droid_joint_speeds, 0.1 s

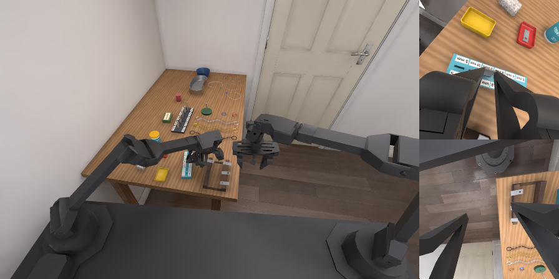R joints 57 15 87 0 78 54, 295 -115 187, -1 -1 -100, -4 100 -1, 66. L joints 52 56 50 -23 106 -28, 406 146 59, -1 63 -78, 99 13 9, 15. Camera -126 6 730, 71 5 -70, 8 -100 0

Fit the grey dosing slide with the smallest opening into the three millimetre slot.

[0.00, 0.00, 0.00, 0.00, 0.00, 0.00, 0.00, 0.00, 0.03, -0.07, 0.00, 0.03, -0.03, 0.83]
